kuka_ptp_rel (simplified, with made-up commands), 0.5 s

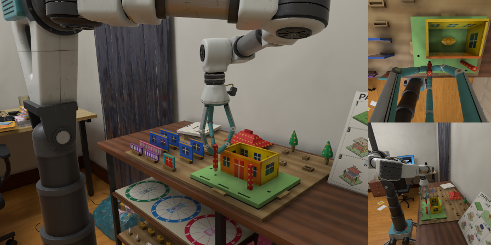R joints 84 54 -101 114 -100 77 1, 409 -184 113, 0 0 -100, -50 -87 0, 11, tips 0 -12 199, 10 6 199, -11 6 199. Torso joints 456. Base. Camera -210 -776 432, 62 74 -26, 76 -65 -4

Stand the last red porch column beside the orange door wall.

PTP_REL {A1 0.39, A2 -0.33, A3 -0.88, A4 -0.26, A5 0.01, A6 -0.61, A7 0.14}
GRIP(0.0)
SET_torso({t1 -1.0})
